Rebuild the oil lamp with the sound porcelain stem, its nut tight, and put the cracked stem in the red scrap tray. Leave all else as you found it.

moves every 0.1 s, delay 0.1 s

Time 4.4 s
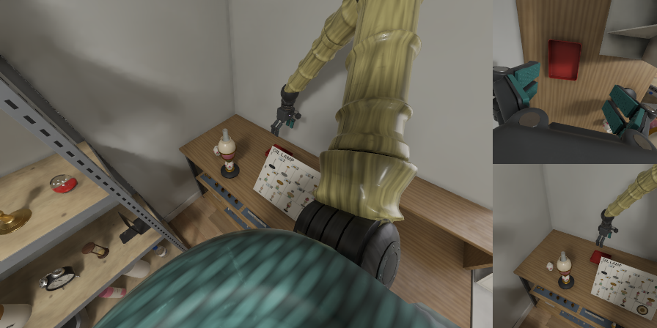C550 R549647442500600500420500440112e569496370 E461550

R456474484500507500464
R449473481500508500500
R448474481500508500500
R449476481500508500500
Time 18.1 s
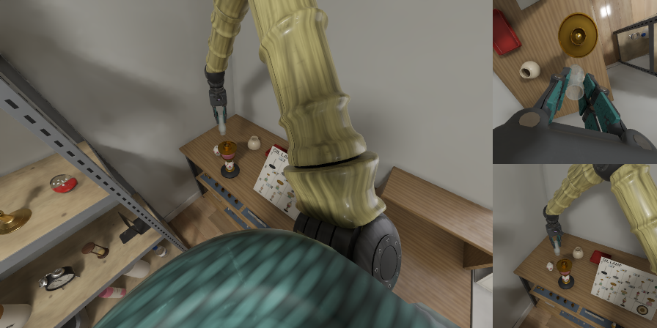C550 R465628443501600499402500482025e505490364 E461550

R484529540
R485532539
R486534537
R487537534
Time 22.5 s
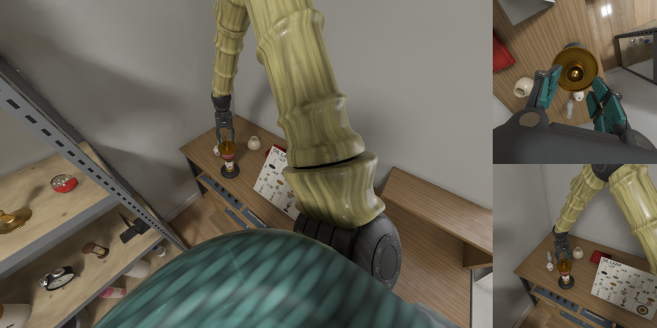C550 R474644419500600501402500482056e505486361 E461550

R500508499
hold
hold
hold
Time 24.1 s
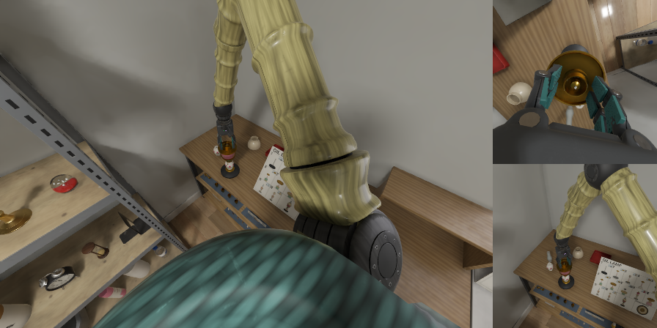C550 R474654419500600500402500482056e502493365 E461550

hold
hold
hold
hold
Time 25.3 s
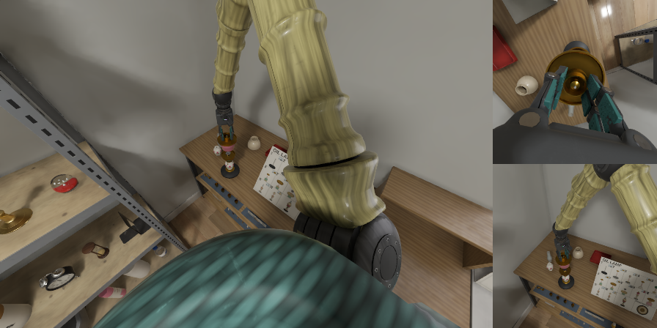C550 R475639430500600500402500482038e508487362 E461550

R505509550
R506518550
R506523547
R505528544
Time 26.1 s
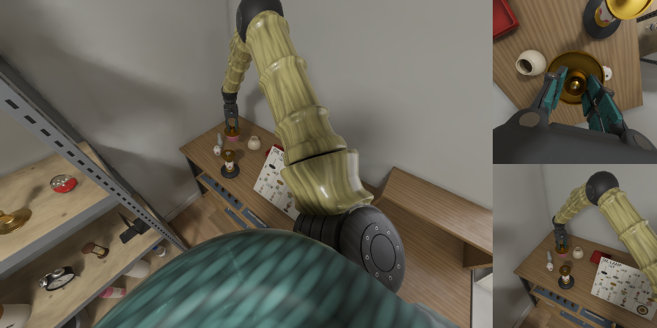C550 R478662466500600499402500482038e509522384 E461550

R503544528
R501547522
R501547517
R501539509
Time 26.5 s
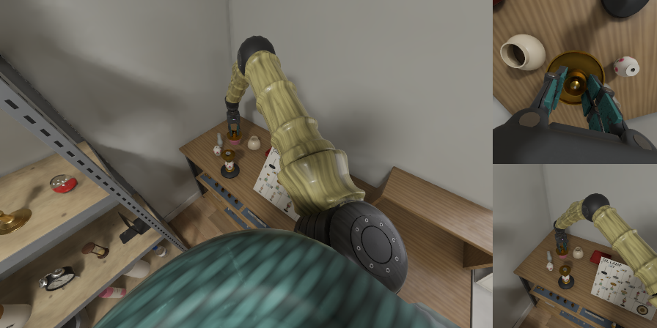C550 R479682476500600499402500482038e509545391 E461550

R500529503
R499517500
R499510498
R499505498
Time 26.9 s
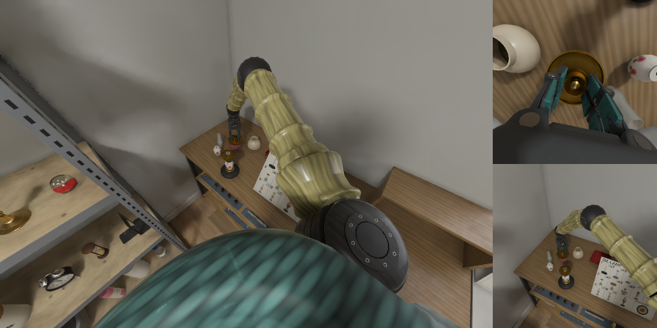C550 R480693478500600500402500482038e508554393 E461550

R499503499
hold
hold
R500501500500500500518
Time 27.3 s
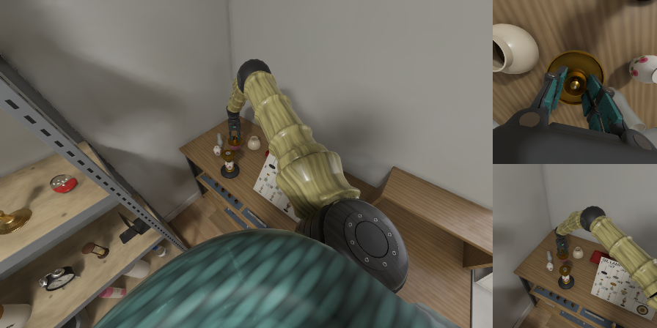C550 R480693478500600500402500482038e508555393 E461550

hold
hold
R500501499
R500498499500502500500
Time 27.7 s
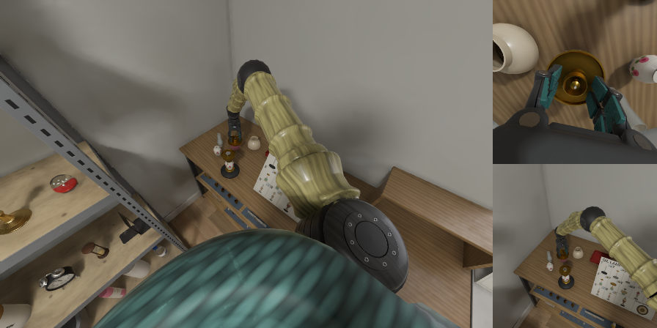C550 R480694478500600500402500482056e508556393 E461550

R499489497500509500500
R498479495500519500500
R497469487500532500500
R497463477500542500488
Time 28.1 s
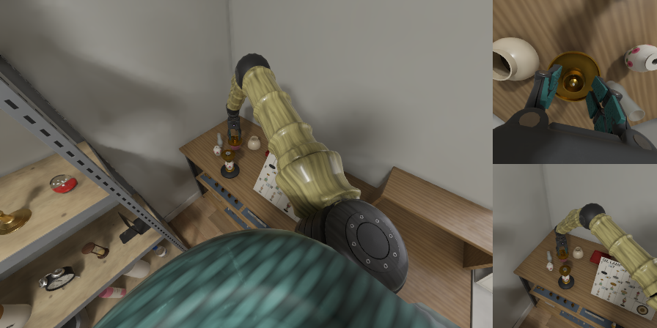C550 R479686475499600500401499511056e505547390 E461550

R496462468500546500500
R495465461499548499500
R495471457499549499500
R495475456499549500500
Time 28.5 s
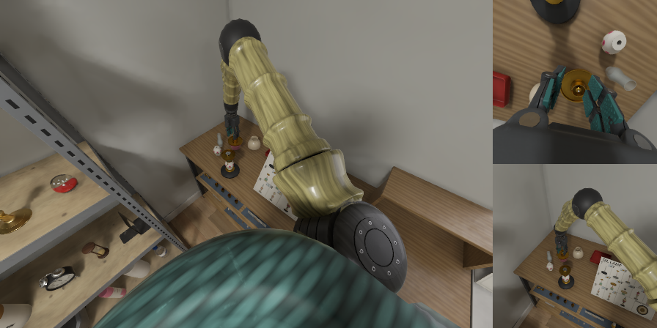C550 R478671460500600501432499573044e493525380 E461550

R495479454499548500500
R495481453499549500500
R494484451499549500500e468473466
R494486451498548500500
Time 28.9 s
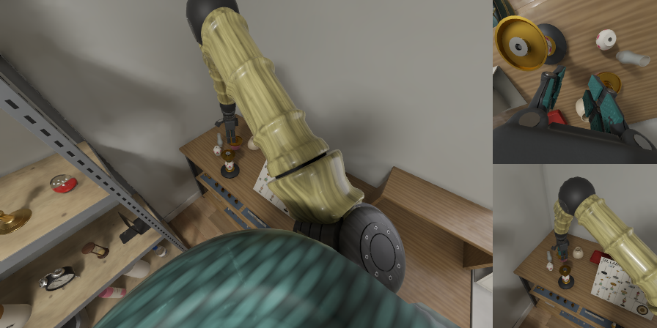C550 R476663440499600501499499600044e480510366 E461550

R494489452498546500500
R495493455499543500500
R496500465499533500500
R497504478499522500500
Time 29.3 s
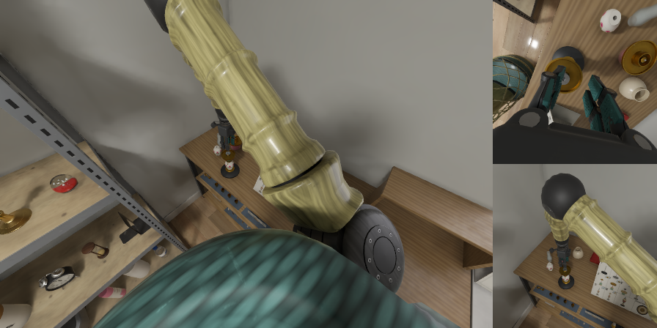C550 R474660421499600501560500580044e469504353 E461550

R499509491499511499500
R500512498
R500508500
hold
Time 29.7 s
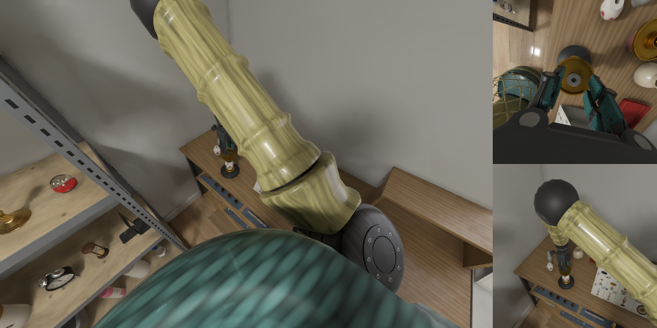C550 R474664419500600500565500576044e466507352 E461550

hold
hold
hold
R500506499
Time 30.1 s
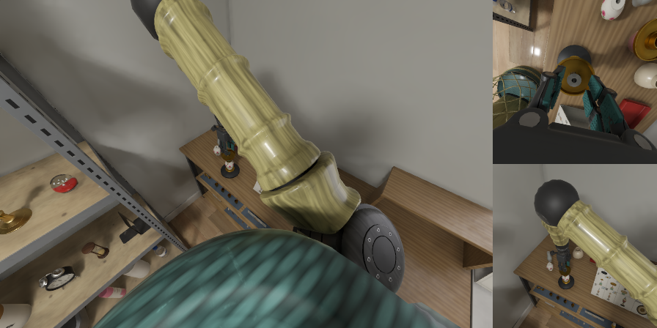C550 R474664419500600500565500576044e466507352 E461550

R500512498
R500513498
R500510499
R500506499
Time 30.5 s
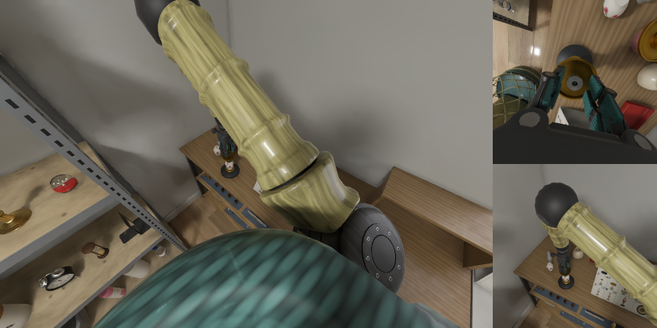C550 R474669419500600500565500576044e466510354 E461550

R500503499
hold
hold
R500500500500500500473
hold
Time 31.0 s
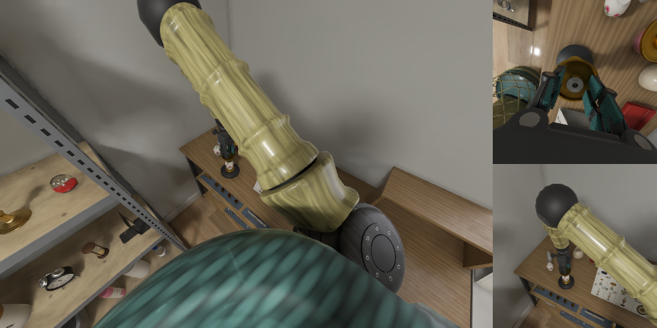C550 R474670419500600500565500576044e466510355 E461550

hold
hold
hold
hold
R500501500500494500500
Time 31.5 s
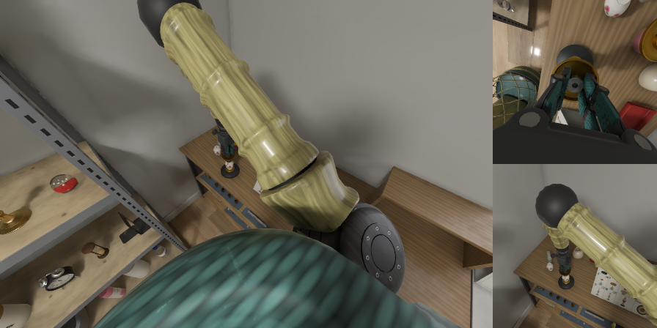C550 R474670419500600500565500576025e466510355 E461550

R500503500500485500500
R500504500500474500500
R500504500500463500500
R500504499500453500500
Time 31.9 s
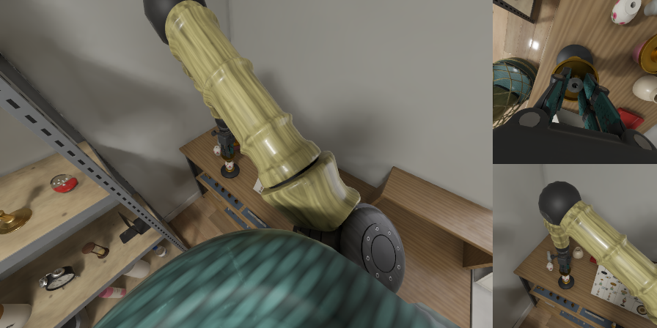C550 R474670419500600500541500591025e471508359 E461550

R500503499500445500500
R500503499500442500500
R500503499499441501500
R500503499499441501500
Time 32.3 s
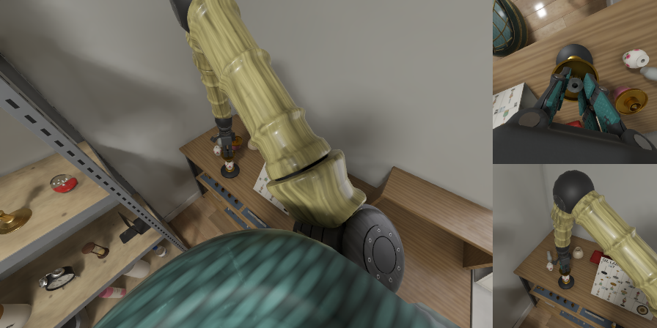C550 R474670419500600501452500588025e484505365 E461550

R500503499499441500500
R500503499500441500500
R501503499500441500500
R501503499500441500500
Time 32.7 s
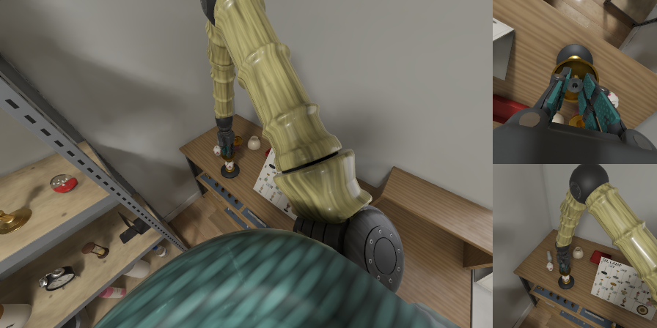C550 R474670419500600500404500530025e497504371 E461550

R501503499500442500500e535504516
R501502499500441500500
R501502499500441500500
R502502499500441500500
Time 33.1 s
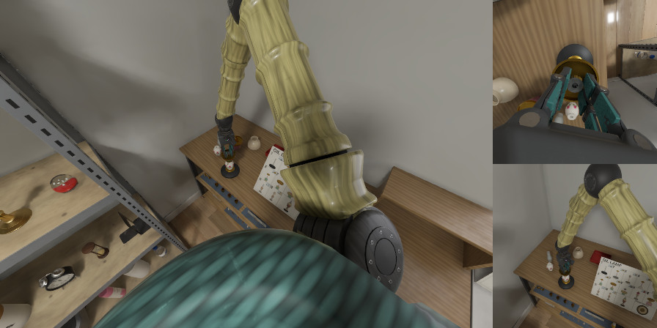C550 R474670419500600501416500446025e511505377 E461550

R502502499500441500500
R502502499500441500500
R502502499500441500500
R502502499500441500500
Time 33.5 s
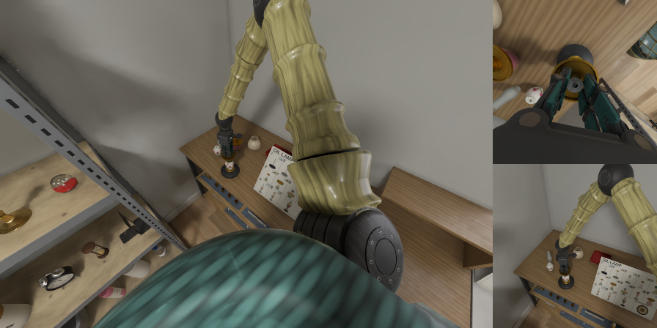C550 R474670419500600500489500401025e526509382 E461550

R502502499500441500500
R502502499500441500500
R502502499500442500500e538522512
R502502500500442500500
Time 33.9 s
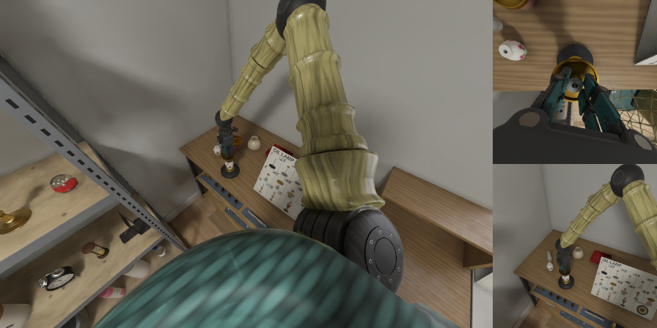C550 R474670419500600501576500436025e541517387 E461550

R502502500500444500500
R502502500500449500500
R502502500500459500512
R502502500499490500500e508507502
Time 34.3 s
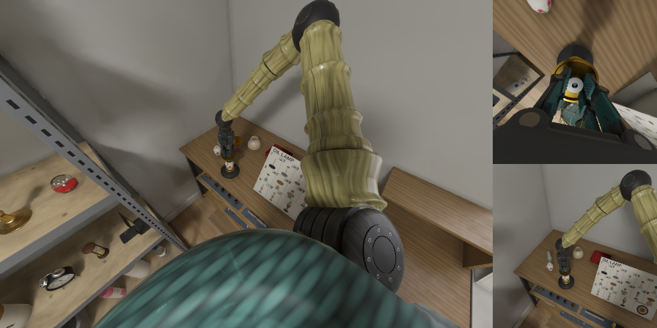C550 R474670419500600500600500498026e550523390 E461550

R501501499499524500500
R499499499500545500500e483487496
R498499499500554500500
R499499499500557500500
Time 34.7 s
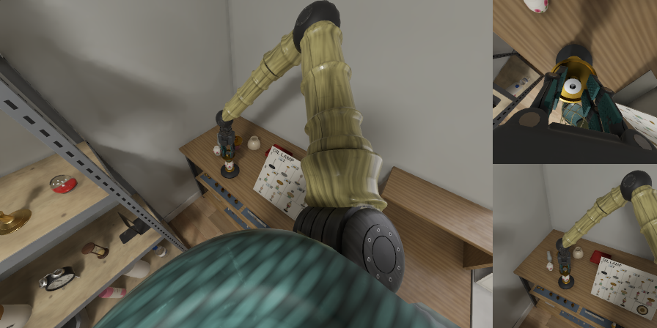C550 R474670418500600500592500460037e544520388 E461550

R500499500500558500500e469481491
R500499500500559499500
R499499499500559499500
R498498499500558500500
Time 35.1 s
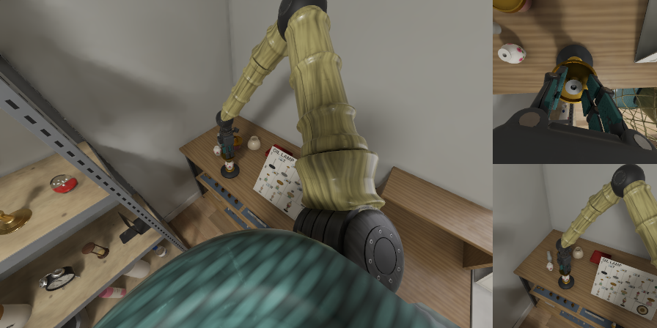C550 R474670418500600500528500404037e529511383 E461550

R499499499500559500500e469488489
R501499500499559500500
R501500500499559500500
R499500500500558500500
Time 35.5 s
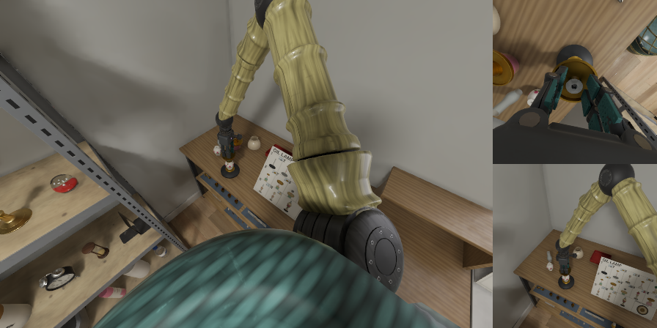C550 R474670419499600500434499425037e516506379 E461550

R499499499500559499500
R499499499500559500500
R500499499500558500500
R500500500499558500500
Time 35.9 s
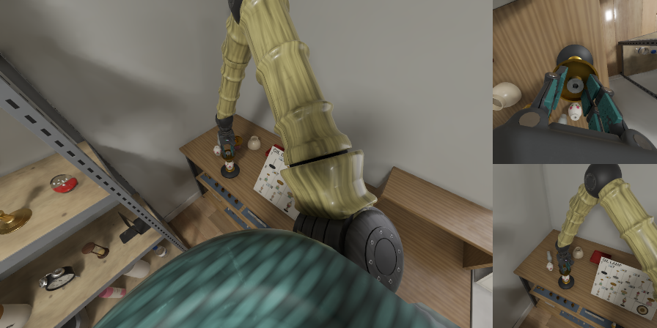C550 R474670419500600500400500493037e501504373 E461550

R499500500499559500500
R499499499500559500500
R499499499500558500500
R500499499500558500500
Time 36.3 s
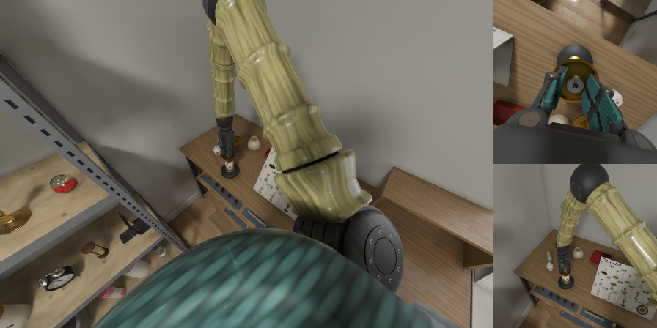C550 R474670418500600500432500573037e488504367 E461550

R500500500500558500500e470505486
R500500500500559500500
R500500500499558500500
R499499499499554500500
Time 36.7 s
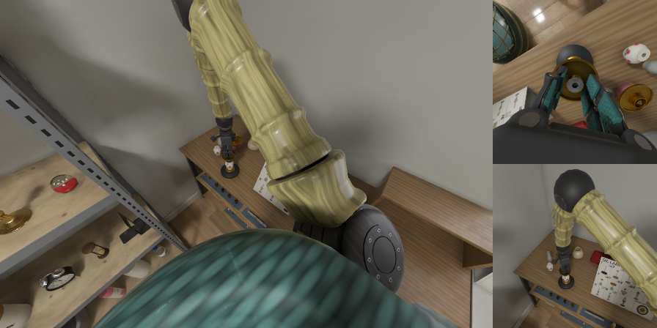C550 R474670419500600500514500599037e474507360 E461550

R499499499500546500480
R500500500501514500500
R500500500500478500500
R501500499500455500500
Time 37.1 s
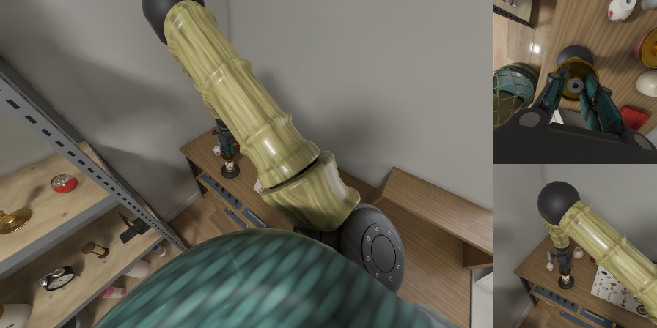C550 R475670419500600500552500585025e471509358 E461550

R501500499500444500500
R501500499500441500500
R501500499500440500490e536493518
R501500499500440500500
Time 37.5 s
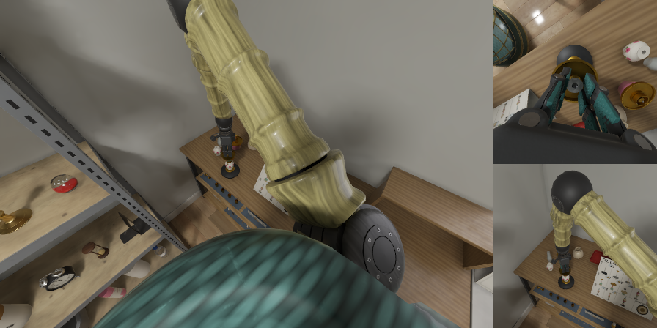C550 R474670419500600500463500593025e483505364 E461550

R501500499500440500500
R501500499500441500500
R501501499500441500500
R501501499500441500500
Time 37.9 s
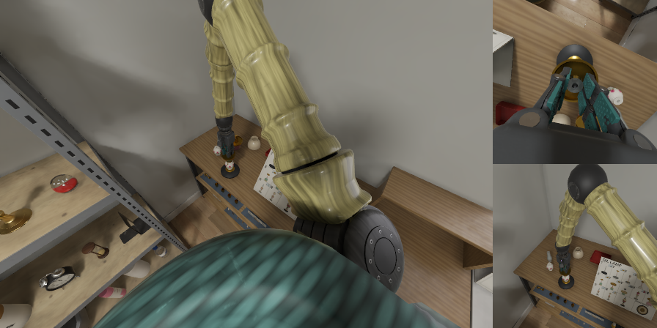C550 R474669419500600501408500540025e496504370 E461550

R501501500499440500500
R501501500499441500500e537504516
R501501499500441500500
R501501499500441500500
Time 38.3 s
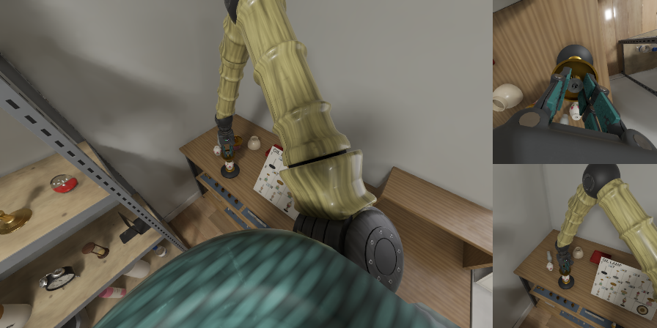C550 R474669419500600500411500454025e510505376 E461550

R501501499500440500500
R501501499500440500500
R502502499500441500500e542515515
R502502499500441501500
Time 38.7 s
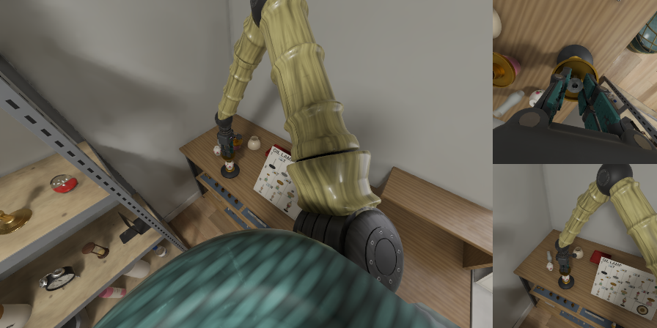C550 R474669419501600500480500402025e525509382 E461550

R502502499499441501500
R502502499500441500500
R502502499500441500500
R501502499500441500500
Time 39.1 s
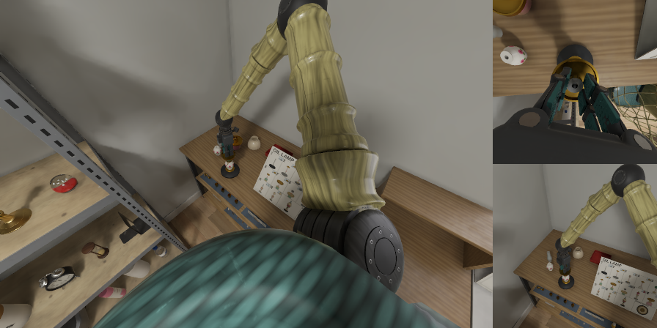C550 R474669419500600500571500430025e541516387 E461550

R502502499500443500500
R502502499500447500500e527520507
R502502499500452500500
R502503499500468500500
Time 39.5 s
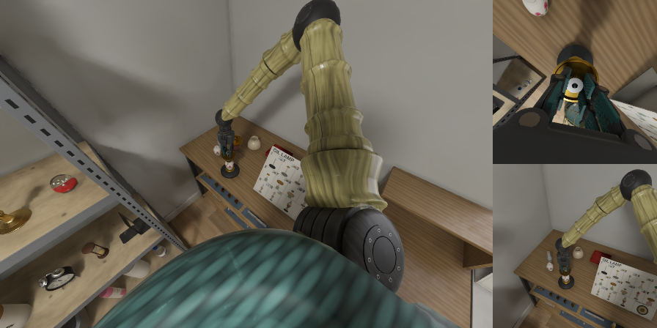C550 R474669419500600500600500493025e551523389 E461550

R502503499500486500500
hold
hold
R500500500500500500500
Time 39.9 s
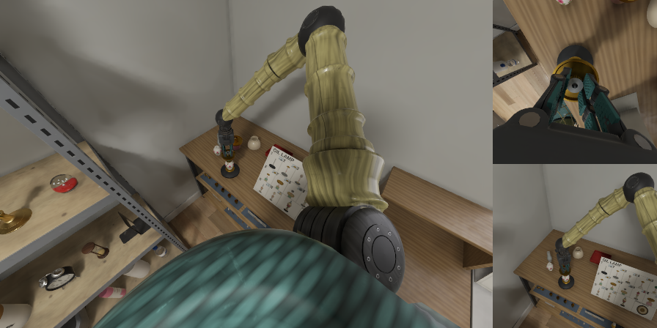C550 R474669419499600501599501514025e553524390 E461550

hold
hold
hold
R500500500500500500500
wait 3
R501501499499520500512
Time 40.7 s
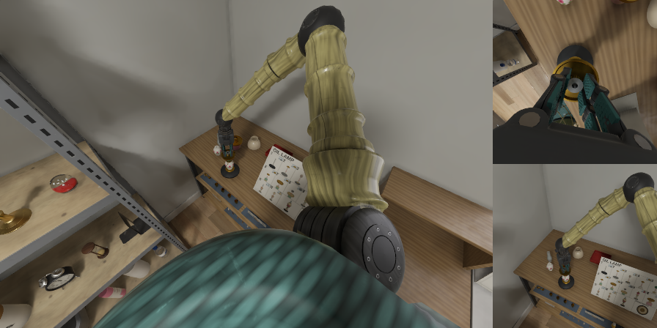C550 R474669419500600501599500515025e552524390 E461550

R502502499499539500500
R501502499500549499500e480487496
R499500499500554499500
R499498499500557500500
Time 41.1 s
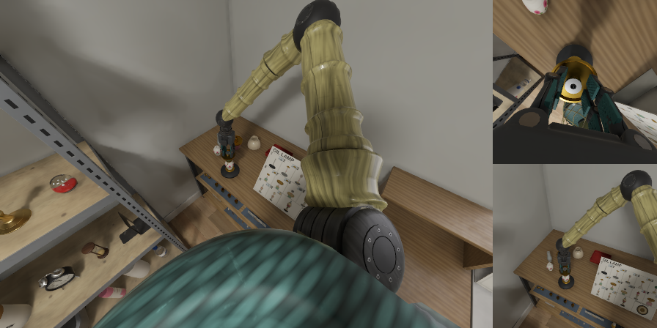C550 R474670418500600500591500458037e544519388 E461550

R500498500500558500500
R500499499500559500500
R499499499500559500500
R499499500500558500500
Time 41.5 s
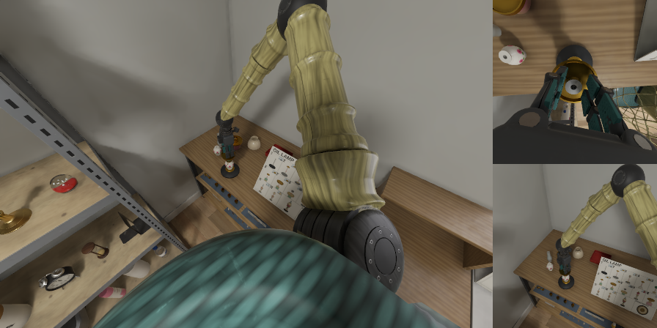C550 R474670418500600500514500401037e529511383 E461550

R499499500499558500500
R500499499499559500500e467491489
R500500499500559499500
R500500500500558499500
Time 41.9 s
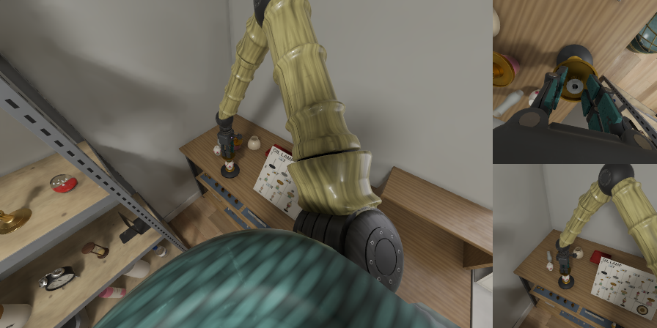C550 R474669418500600500441500420037e514506378 E461550

R499499500500558500500
R499499499500559500500
R500499499499559500500
R500500500500558500500e474499489
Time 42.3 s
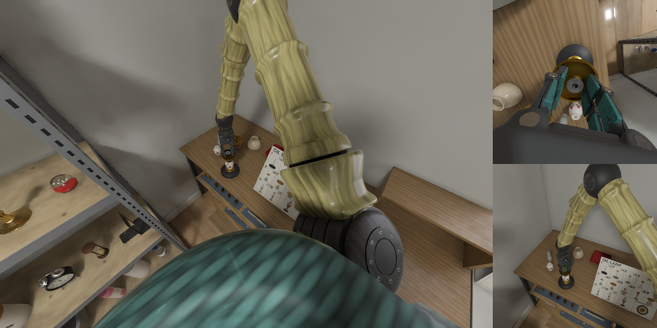C550 R474669418500600500400500495037e500504372 E461550

R499500500500558500500
R500499499500559500500
R500499499500559500500
R499499499500559500500
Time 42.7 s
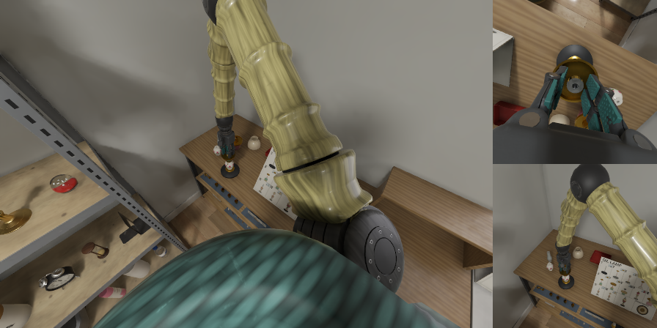C550 R474669418500600500433500575037e488504366 E461550

R499500500499558500500
R500500500499558500500
R500500500500558500500
R499499500500553500500
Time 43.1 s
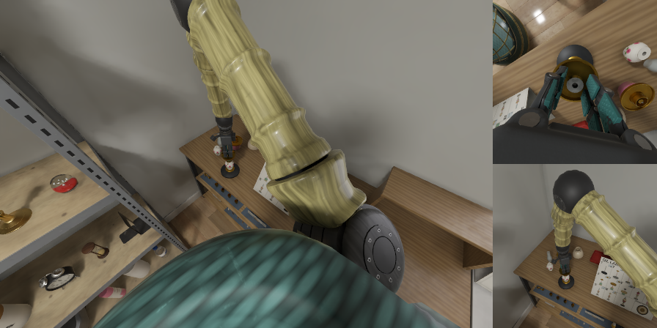C550 R474669419500600499516501599037e474507359 E461550

R499499499500543500480
R500500499500511500500
R501500500500475500500
R501500500500453500500
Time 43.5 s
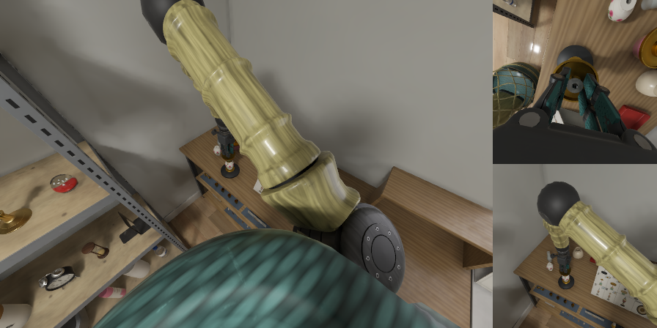C550 R474669419500600500551500586025e471508358 E461550

R501500499501444500500
R501500499501441500500
R501500499500440500500e537493518
R501500499500440500500
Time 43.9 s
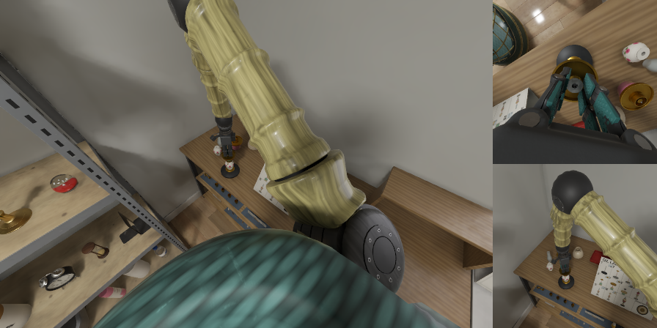C550 R474669419500600500472500596025e484505364 E461550

R501500499500440500500
R501500499500440500500
R501500500500441500500
R501500500500441500500
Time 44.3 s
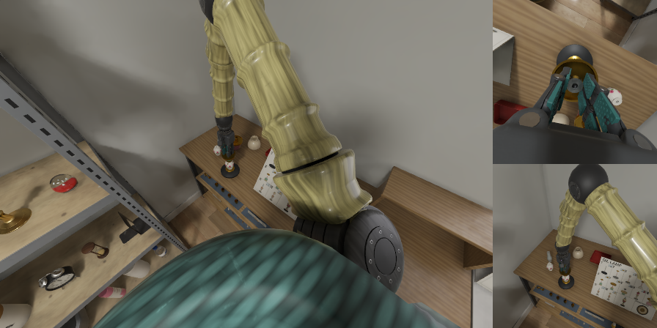C550 R474669419500600501407500538025e497503370 E461550

R501501500500441500500
R501501500499440500500
R501501500499441500500
R501501500500441500500e538508516
